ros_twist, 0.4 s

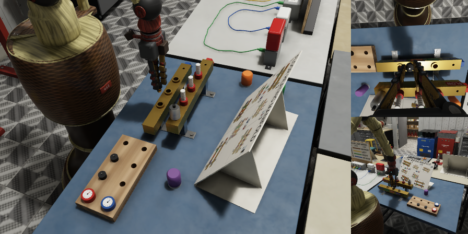R 448 29 141, 0 -2 -100, -17 98 -2, 22. Base. Camera 1002 -612 859, -42 54 -73, 84 54 -8

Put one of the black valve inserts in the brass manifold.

twist: {linear: {x: 0.002, y: 0.192, z: 0.003}, angular: {x: 0.01, y: 0.01, z: 0.02}}
gripper: {position: 0.001}
cmd_vel: {linear: {x: 0.000, y: 0.000}, angular: {z: 0.000}}
